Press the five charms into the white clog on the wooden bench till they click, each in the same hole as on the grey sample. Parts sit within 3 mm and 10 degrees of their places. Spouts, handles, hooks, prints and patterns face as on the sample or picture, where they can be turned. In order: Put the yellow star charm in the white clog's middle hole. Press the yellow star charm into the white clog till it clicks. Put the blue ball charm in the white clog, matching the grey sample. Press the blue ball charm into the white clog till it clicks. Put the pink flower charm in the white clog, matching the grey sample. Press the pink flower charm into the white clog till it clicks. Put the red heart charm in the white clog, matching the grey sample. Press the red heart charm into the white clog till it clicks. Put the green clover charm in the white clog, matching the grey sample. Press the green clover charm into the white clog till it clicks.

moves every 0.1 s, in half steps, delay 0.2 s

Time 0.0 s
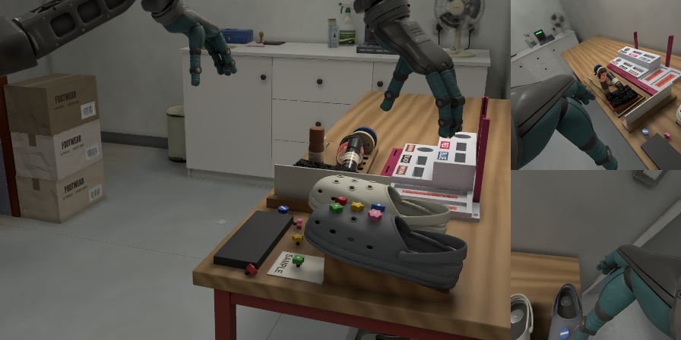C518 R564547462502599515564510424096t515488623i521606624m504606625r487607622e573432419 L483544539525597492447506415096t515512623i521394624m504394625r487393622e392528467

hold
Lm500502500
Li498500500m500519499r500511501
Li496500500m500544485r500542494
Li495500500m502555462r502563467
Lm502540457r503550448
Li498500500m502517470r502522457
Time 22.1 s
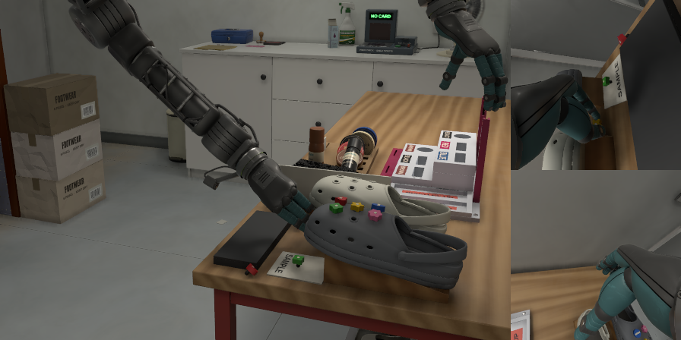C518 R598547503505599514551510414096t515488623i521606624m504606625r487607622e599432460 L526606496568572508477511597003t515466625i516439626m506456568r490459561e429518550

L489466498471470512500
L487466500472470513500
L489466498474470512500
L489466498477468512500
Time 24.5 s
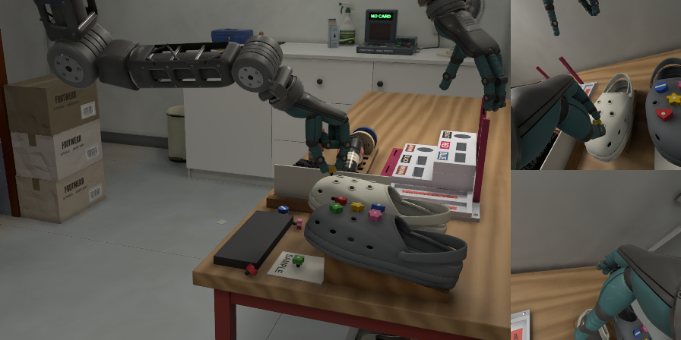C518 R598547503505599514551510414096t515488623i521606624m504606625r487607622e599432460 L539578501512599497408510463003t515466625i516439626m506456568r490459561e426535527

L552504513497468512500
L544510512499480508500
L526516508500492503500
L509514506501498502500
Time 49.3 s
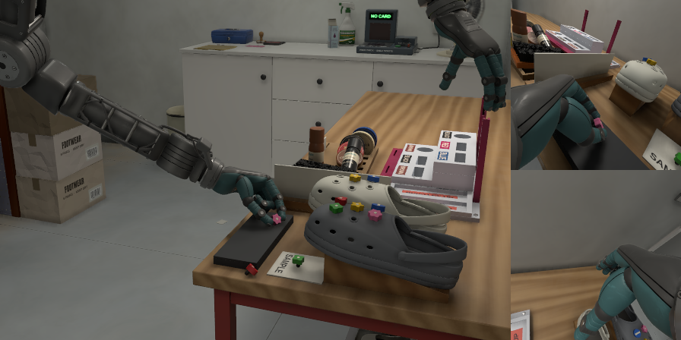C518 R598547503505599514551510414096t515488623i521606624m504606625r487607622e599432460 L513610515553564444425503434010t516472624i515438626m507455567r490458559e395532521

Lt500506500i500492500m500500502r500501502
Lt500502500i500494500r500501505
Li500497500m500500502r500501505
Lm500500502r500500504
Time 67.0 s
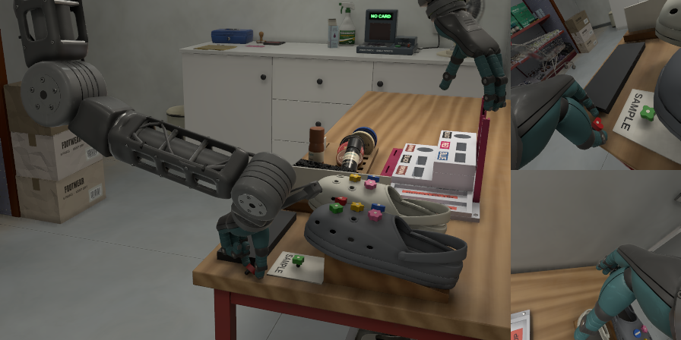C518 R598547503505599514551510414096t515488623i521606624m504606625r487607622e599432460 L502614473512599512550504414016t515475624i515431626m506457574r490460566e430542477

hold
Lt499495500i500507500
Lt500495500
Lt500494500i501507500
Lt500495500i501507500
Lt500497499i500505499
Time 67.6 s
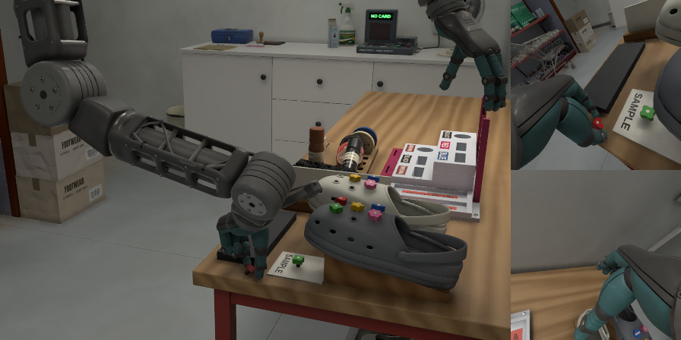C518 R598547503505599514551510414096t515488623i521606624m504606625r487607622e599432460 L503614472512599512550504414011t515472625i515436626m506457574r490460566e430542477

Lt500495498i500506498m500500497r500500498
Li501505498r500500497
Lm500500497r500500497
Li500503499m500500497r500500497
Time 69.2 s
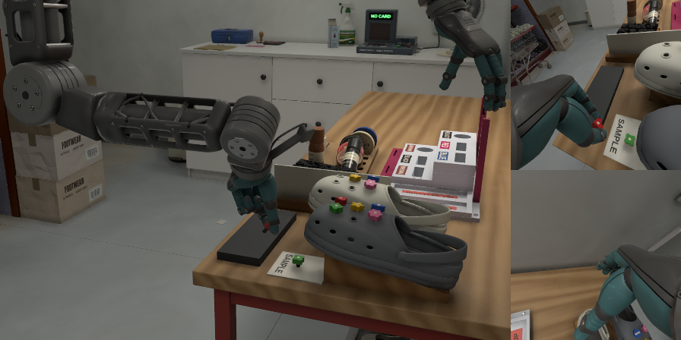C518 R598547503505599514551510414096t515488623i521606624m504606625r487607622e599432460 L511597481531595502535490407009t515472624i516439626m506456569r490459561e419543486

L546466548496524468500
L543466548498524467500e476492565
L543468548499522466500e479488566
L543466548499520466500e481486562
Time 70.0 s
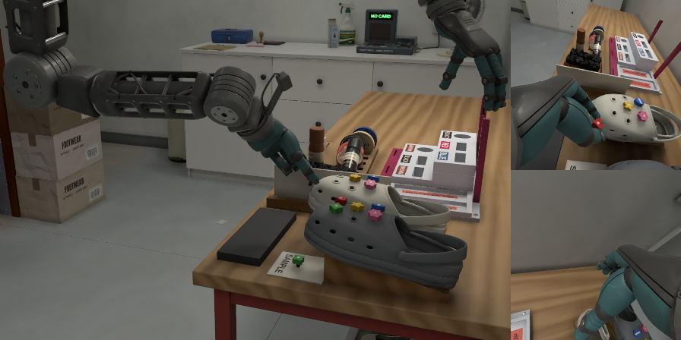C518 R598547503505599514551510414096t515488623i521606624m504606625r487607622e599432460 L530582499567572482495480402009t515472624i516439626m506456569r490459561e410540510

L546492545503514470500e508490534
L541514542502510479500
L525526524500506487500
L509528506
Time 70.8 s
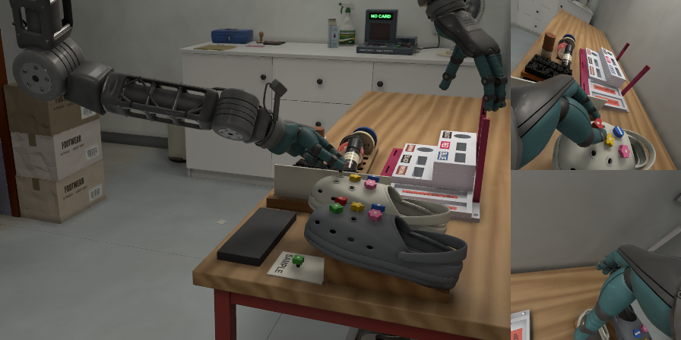C518 R598547503505599514551510414096t515488623i521606624m504606625r487607622e599432460 L543581511581551472476486404009t515472624i516439626m506456569r490459561e411538518

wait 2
L500502500499500498500
L499506498499500496500
L499508498
L499508498
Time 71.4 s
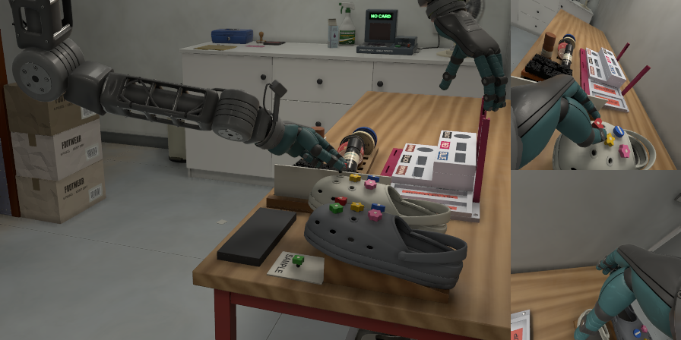C518 R598547503505599514551510414096t515488623i521606624m504606625r487607622e599432460 L543582511582551472476486404009t515472624i516439626m506456569r490459561e411538518

L500506500
L500506500
L500506500
L500506500
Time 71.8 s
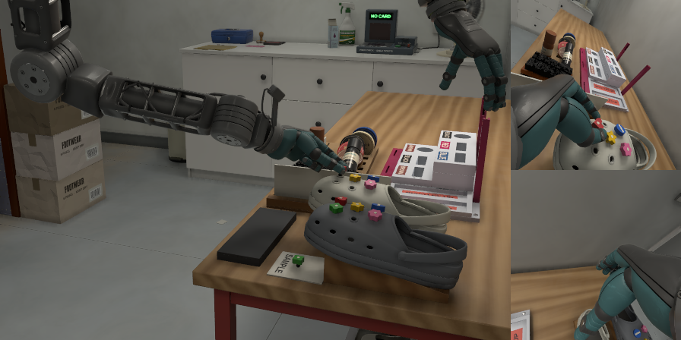C518 R598547503505599514551510414096t515488623i521606624m504606625r487607622e599432460 L543583511582549472475487404009t515472624i516439626m506456569r490459561e411538516

hold
hold
L500502500
hold
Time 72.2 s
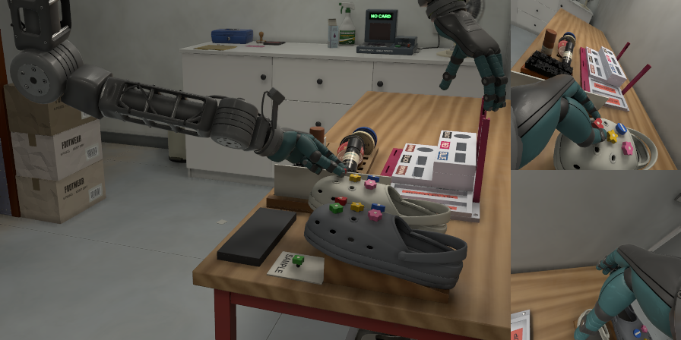C518 R598547503505599514551510414096t515488623i521606624m504606625r487607622e599432460 L543584511582549472475487404009t515472624i516439626m506456569r490459561e411539516

hold
Lt501498499i500502499
L500498500t500501500i500501500
Lt500502500i500498500
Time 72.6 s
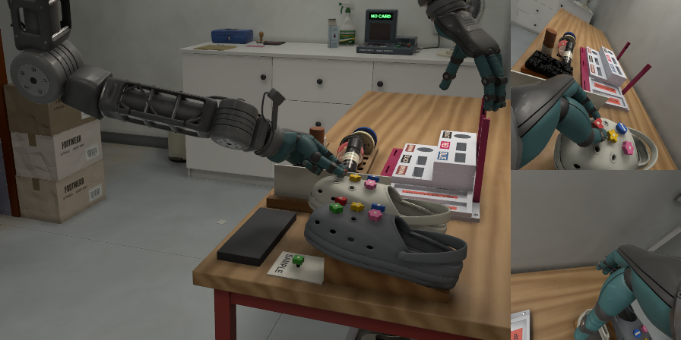C518 R598547503505599514551510414096t515488623i521606624m504606625r487607622e599432460 L543584511582549472475487404009t515472624i516439626m506456569r490459561e411539516

Lt500504500i500496500
Lt500507500i500489499m500500501r500500501
Lt500504500i500492500m500500502r500501503
Lt499501500i499495500m500501503r500501504
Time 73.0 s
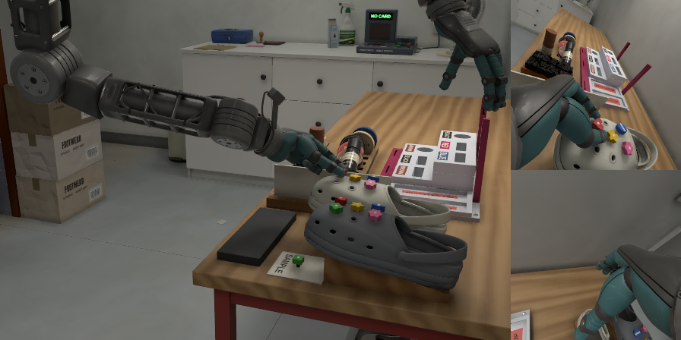C518 R598547503505599514551510414096t515488623i521606624m504606625r487607622e599432460 L543584511582549472475487404013t515474624i516437626m506456569r490459561e411539516

Lt500499500m500500504r500501504
hold
Li500501500
L500496500
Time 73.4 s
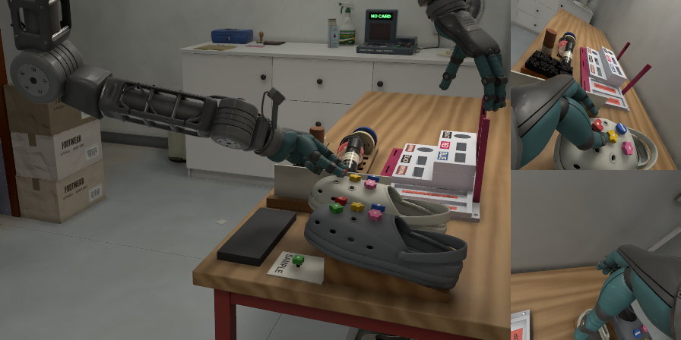C518 R598547503505599514551510414096t515488623i521606624m504606625r487607622e599432460 L543584511582549472475487404020t515478624i515429626m507457573r490460565e411539516

L501486502m500500501
L501478502502500506500e504494519
L500480497505502516500
L501484492505502524500
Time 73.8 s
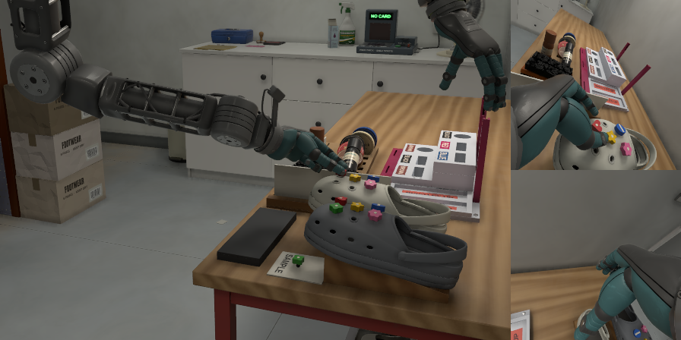C518 R598547503505599514551510414096t515488623i521606624m504606625r487607622e599432460 L543583511582550472476486404020t515478624i515429626m507456574r490460566e411538516

L500488487508504527500
L500490487508504527500
L500492487509504528500
L500494487507504530500e535498514
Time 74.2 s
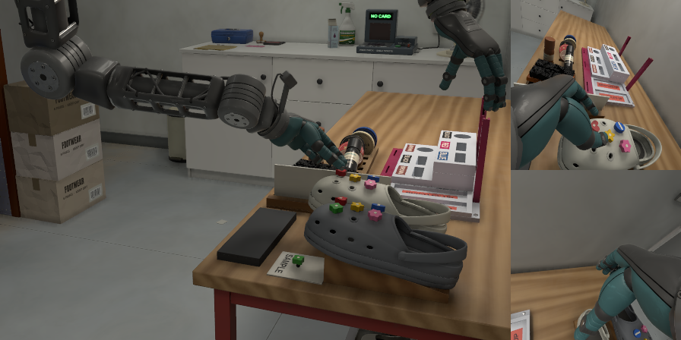C518 R598547503505599514551510414096t515488623i521606624m504606625r487607622e599432460 L543580510573563473476487404020t515478624i515429626m507457574r490460566e414537520

L500494487506504528500e538496511
L499496488506504528500e538498507
L499496486506504528500e540498500
L500498487508504527500e539500499
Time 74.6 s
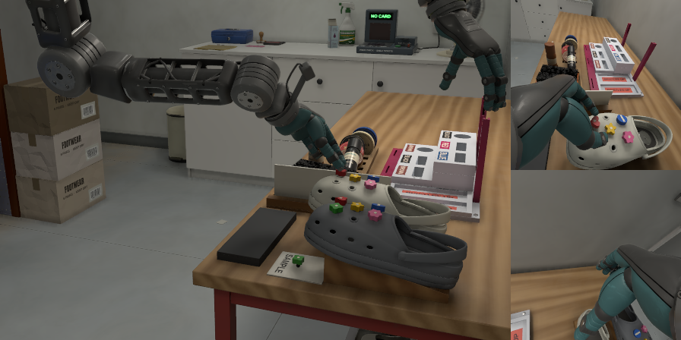C518 R598547503505599514551510414096t515488623i521606624m504606625r487607622e599432460 L542579507556579475476487404020t515478624i515429626m507457574r490460566e422537523

L500502490506504521500e533500498
L500510493504502515500
L499520496
L499526496
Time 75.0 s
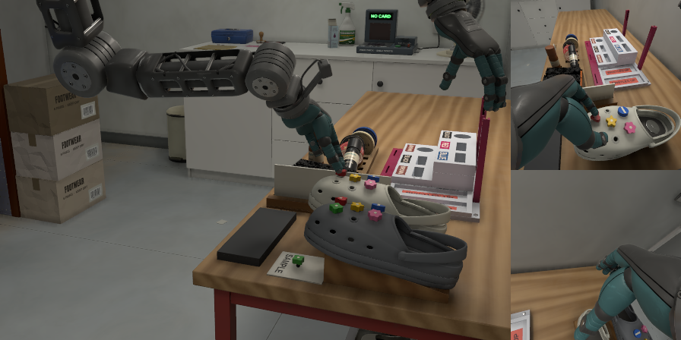C518 R598547503505599514551510414096t515488623i521606624m504606625r487607622e599432460 L542580505544587477476487404020t515478624i515429626m507457574r490460566e428537523

L495536494
L493540490i499496500
L491538492i498493501
L490522493i497489502
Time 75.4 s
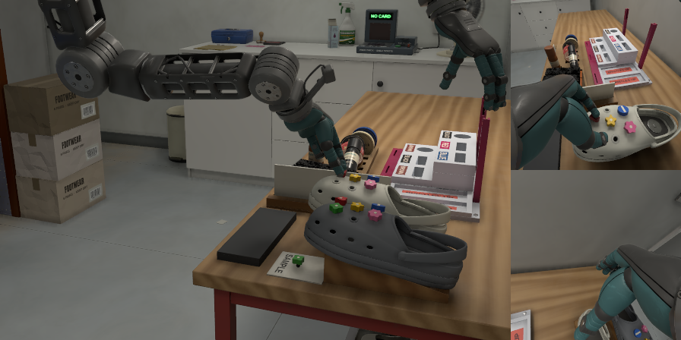C518 R598546504505599514551510414096t515488623i521606624m504606625r487607622e599432460 L543581505544587479476489404016t515478624i517436624m507456574r490460566e429537522

L488498497i496486504
L490480503i495484504e501496512
L493472508i495485503
L502474506
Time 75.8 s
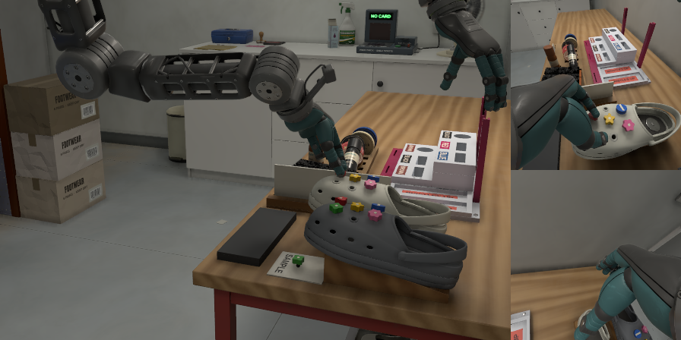C518 R598547503505599514551510414096t515488623i521606624m504606625r487607622e599432460 L542580504543588478476488404018t515477624i516432625m507456574r490460566e429537521

L503484500i501504499
Li502508499
hold
hold
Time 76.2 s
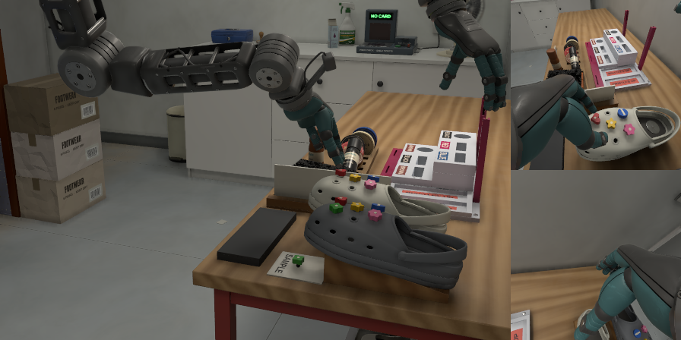C518 R598547503505599514551510414096t515488623i521606624m504606625r487607622e599432460 L542577505542588478476487404022t515477624i514424626m507456574r490460566e429537523

L503504498504502515500
L505506496507504530500
L511506494509506538500
L508508497509504536500
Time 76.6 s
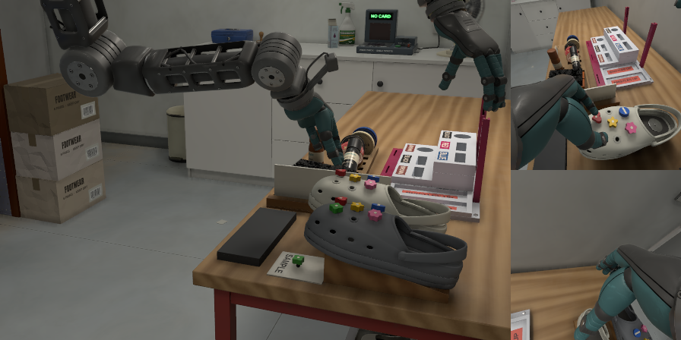C518 R598547503505599514551510414096t515488623i521606624m504606625r487607622e599432460 L542577505534592479476487404020t515478624i515429626m507456574r490460566e434536522

L503510498506502525500
L500512497
L496520498e500498503
L495528496
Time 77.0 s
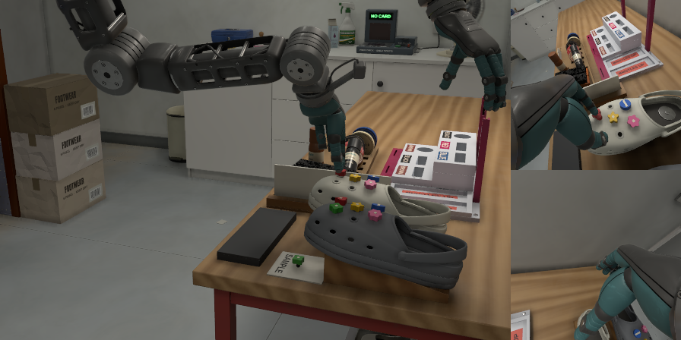C518 R598547503505599514551510414096t515488623i521606624m504606625r487607622e599432460 L542579504517597483477487404020t515478624i515429626m507456574r490460566e442535520

L492536496
L490546490
L489546488
L489540486495502504500i500493502
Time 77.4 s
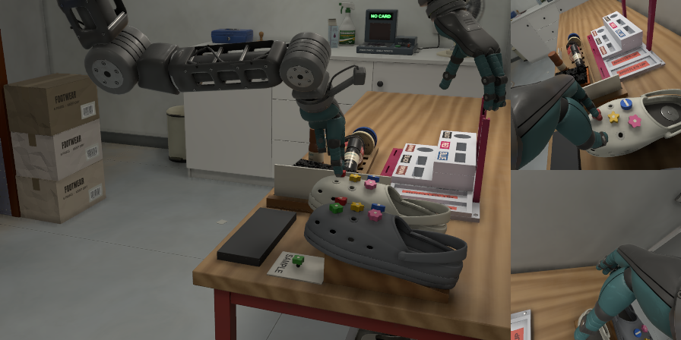C518 R598546504505599514551510414096t515488623i521606624m504606625r487607622e599432460 L542581505518597485477489403017t515478624i515434624m507456574r490460566e442535521

L492514486i499490503
L496488488i499489504
L500476493i499490504
L502470503i499493502e507492510
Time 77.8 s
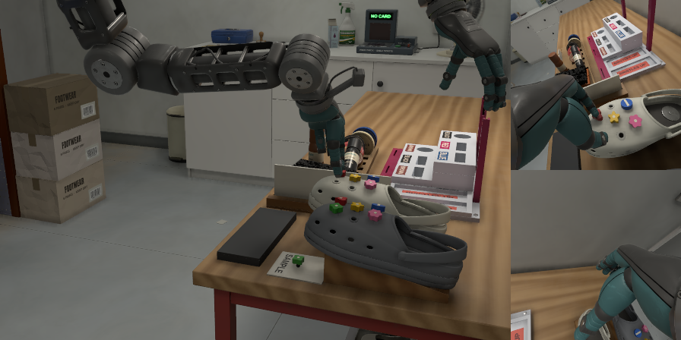C518 R598547503505599514551510414096t515488623i521606624m504606625r487607622e599432460 L542581504517597484476489404019t515477624i516430625m507456574r490460566e442535520

L504476505i500502499
Li500505498
Li500505499
hold
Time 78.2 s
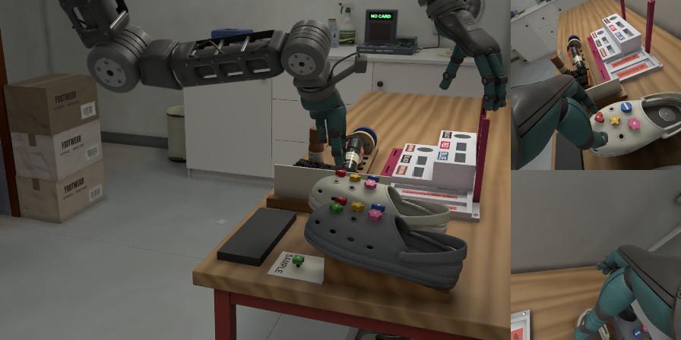C518 R598546503505599514551510414096t515488623i521606624m504606625r487607622e599432460 L542576505517597483476487404021t515477624i515426626m507456574r490460566e443534522

L500500500
L496500495t500498500i500503500
L488498487t500496499i500505499m500500498r500499498
L473506470500502497500t500499500i500502500m499500500r500500501
L453522450502506493500t500497500i500505499m500500499r500500499
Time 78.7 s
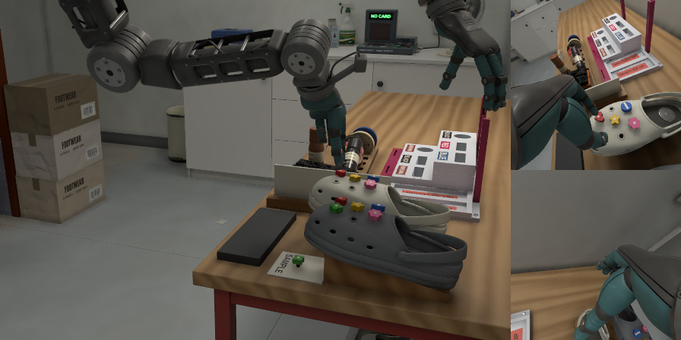C518 R598547503505599514551510414096t515488623i521606624m504606625r487607622e599432460 L542576505517597483476487404019t515477624i515430626m507456574r490460566e443534522

L437538432504510489500i500501500m500500501r500500501e443516490
L428544424508512487500i500503500e436514491
L431552424508514484500t500501500i500499500e436512488
L435562423508514484500t499500500i500499500e442510483
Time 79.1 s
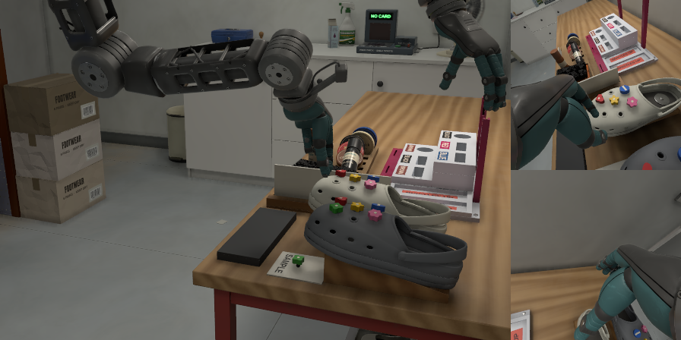C518 R598547503505599514551510414096t515488623i521606624m504606625r487607622e599432460 L534580496520597484472490404013t515474624i515434625m506457573r490460565e435537520

L449576435508514484500e458508481
L471588454509512486500e478508481
L490584473506508491500e494506482
L500566487502504496500e506504485
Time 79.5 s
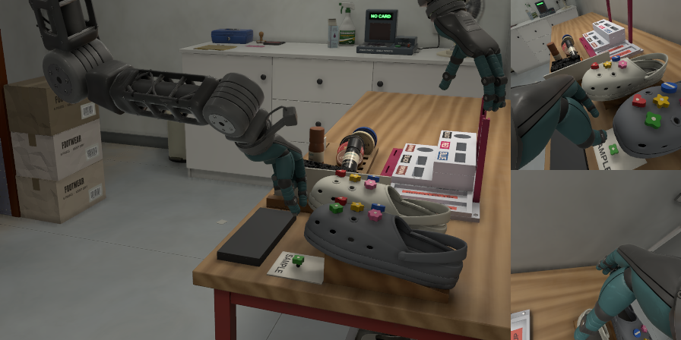C518 R598547503505599514551510414096t515488623i521606624m504606625r487607622e599432460 L521592481529595487463499407014t515474624i515433625m506456574r490460566e424539517

L505540496
hold
hold
L500500500
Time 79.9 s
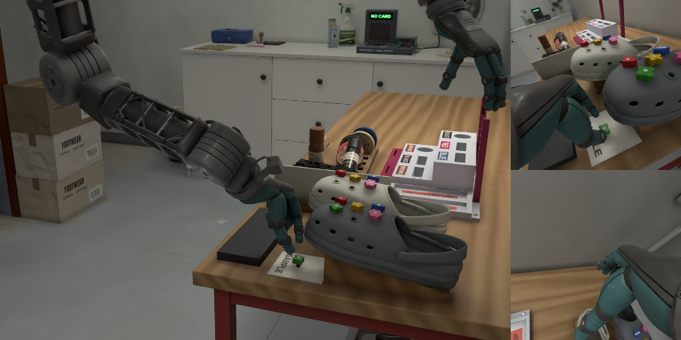C518 R598547503505599514551510414096t515488623i521606624m504606625r487607622e599432460 L521606477533594489459504409013t515473624i515433625m506456574r490460566e424540514

hold
L502502499
L504512499502500499500
L506524498
L504528499
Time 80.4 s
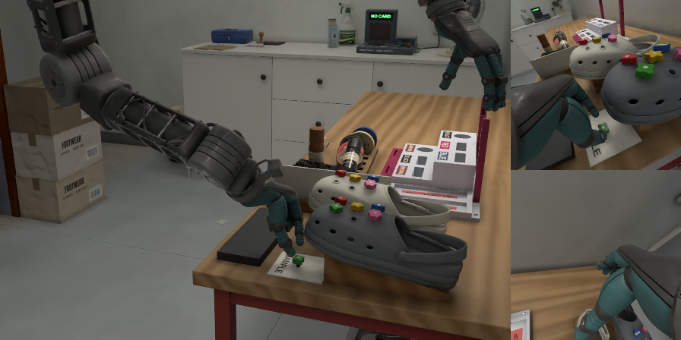C518 R598547503505599514551510414096t515488623i521606624m504606625r487607622e599432460 L521606477533594489459503409013t515473624i515433625m506456574r490460566e424540513

L503522498499500498500
L502512499
hold
L500502500
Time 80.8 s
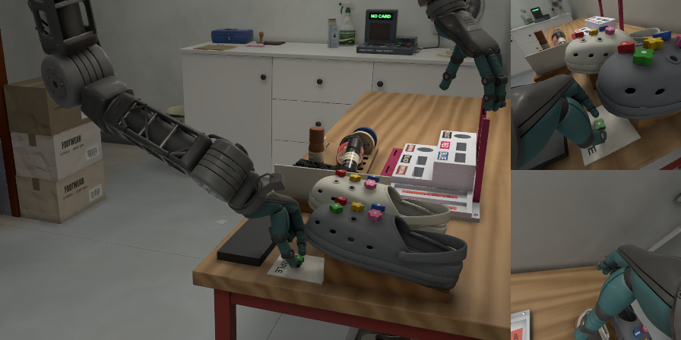C518 R598547503505599514551510414096t515488623i521606624m504606625r487607622e599432460 L522611477534593489459504409013t515473624i515433625m506456574r490460566e425541511

hold
hold
Lt501496500i500504500
hold
Lt500496500i500504500
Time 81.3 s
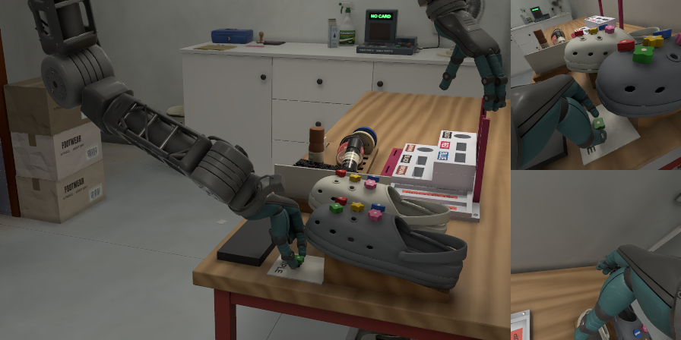C518 R598547503505599514551510414096t515488623i521606624m504606625r487607622e599432460 L522612477534593489459504409013t515473624i515433625m506456574r490460566e425541511

Lt500497500i500504500
Lt500497500i500504500
Lt500497500i500505500
Lt500498499i500503499
